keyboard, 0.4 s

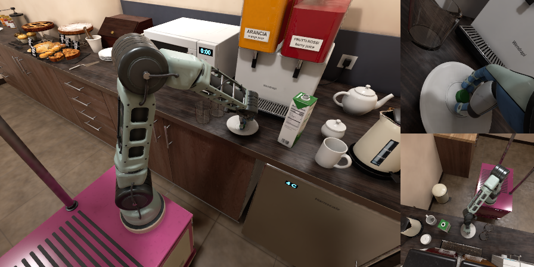R 200 593 714, 1 100 1, 35 -1 94, 30, tips 13 19 105, 21 61 106, 5 61 105, -8 35 47, -18 35 43. Camera 1462, 0 67 74, 100 0 0

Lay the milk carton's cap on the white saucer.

> z31 thumb 0 -9 -1 index 0 4 0 middle 0 5 0 ring 0 -1 4 little 1 -2 5
